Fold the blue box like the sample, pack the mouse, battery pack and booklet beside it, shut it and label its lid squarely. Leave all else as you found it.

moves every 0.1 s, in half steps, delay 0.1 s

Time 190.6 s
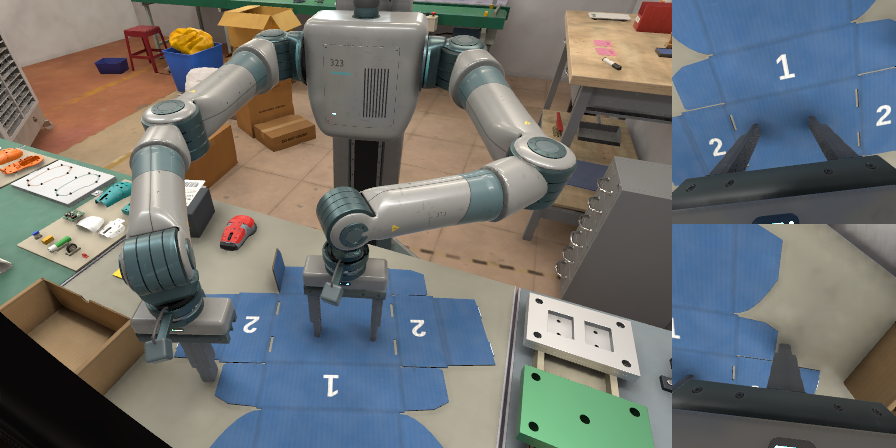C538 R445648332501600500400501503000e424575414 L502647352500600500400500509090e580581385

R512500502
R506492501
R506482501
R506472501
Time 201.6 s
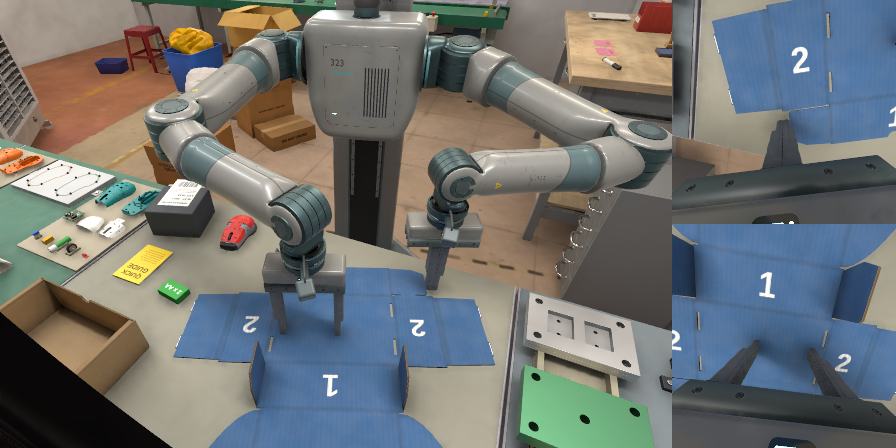C538 R486647354500600500400500503089e425574413 L546648381501600500400501503000e628581400

L490484503
R500514502 L488472502
L488462500499500504500
L482456499500500514500
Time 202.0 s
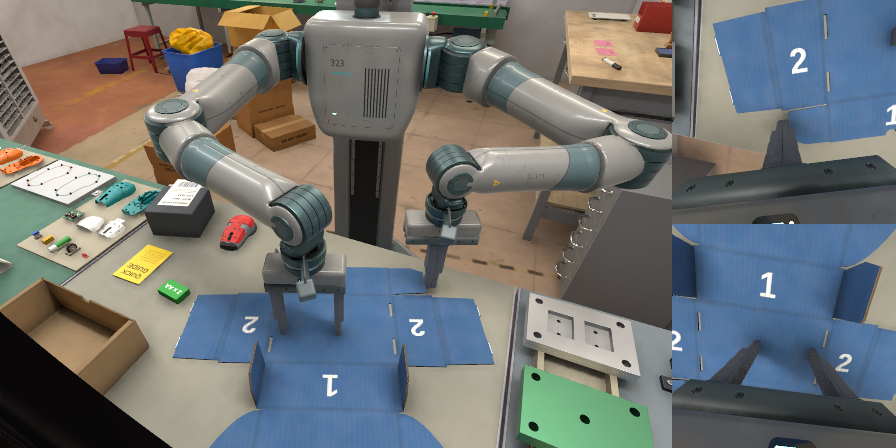C538 R486647354500600500400500503089e425574413 L546646381501600501400501503000e628581399

L476454500500500526500
L468456499501500536500
L460460500500500540500
L449468501499500534500
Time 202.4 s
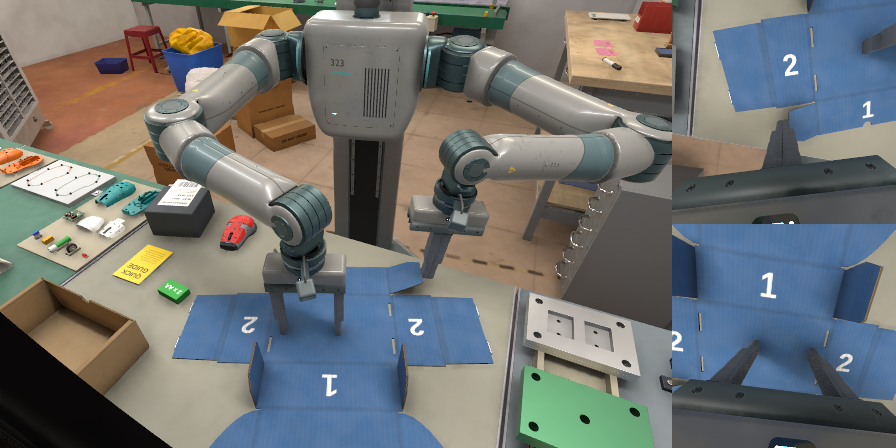C538 R486647354500600500400500503089e425574413 L543639382488599501401488503000e631579401

L437476501498502526500
L425488501496516512500
L421496503492530499500
L419506502489542492500e410494449
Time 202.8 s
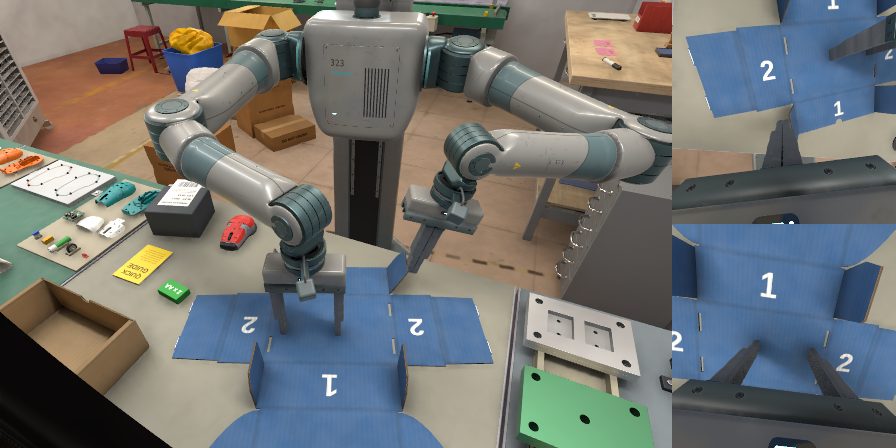C538 R486647354500600500400500503089e425574413 L533635382476597501403476507000e632580402

L421518505489546490500
L429534504489548490500
L441548504491548493500
L459556502491548495500
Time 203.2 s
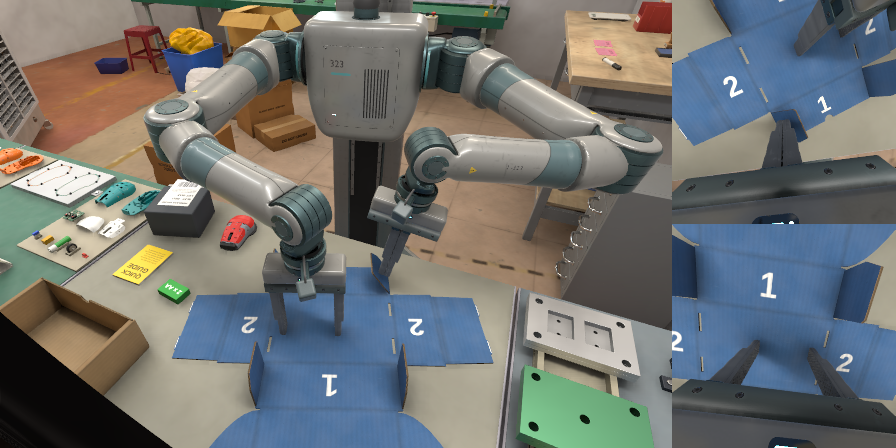C538 R486647354500600500400500503089e425575413 L521639382481598501407482533000e618580394

L473556502491548495500
L486540502490548497500
L496516501492548497500
L506472501492548497500
